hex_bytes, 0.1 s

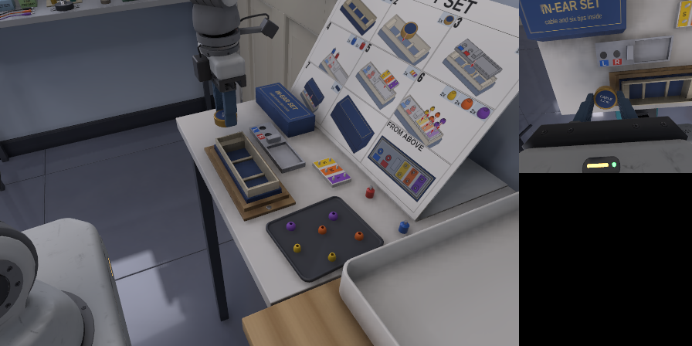R -71 355 609, 0 100 1, 40 1 -92, 42. Camera 417, -1 64 77, 100 2 0

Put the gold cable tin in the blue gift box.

7F19107D8800800800B04
